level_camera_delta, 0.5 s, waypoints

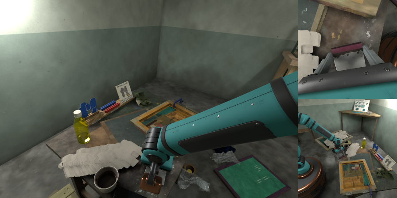R 65 555 365, 8 96 28, 96 0 -27, 86. Camera 569, 3 52 86, 100 -6 0

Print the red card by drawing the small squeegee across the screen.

R499489497500500500513
